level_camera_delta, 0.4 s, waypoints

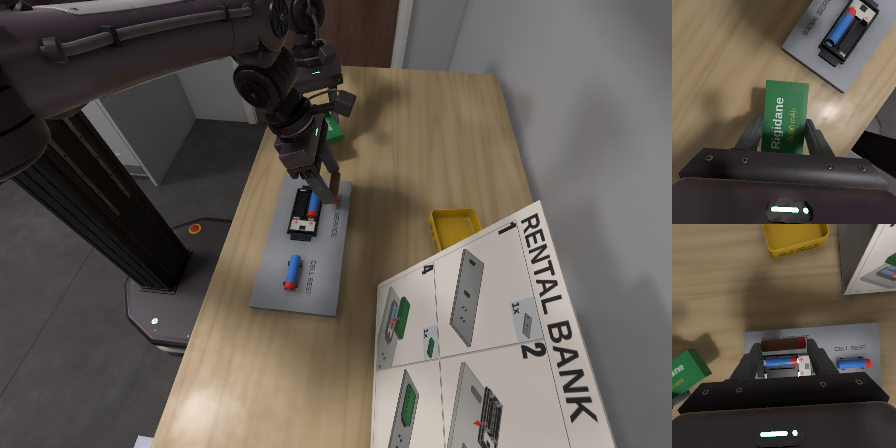R -15 434 389, 37 93 -4, -11 0 -99, 64. L -37 471 599, 13 94 -31, -92 0 -39, 56. Base. Camera 545, -1 82 57, 100 1 0

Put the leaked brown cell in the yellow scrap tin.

R645500459499497489494 L500500500500500500490 B500500500
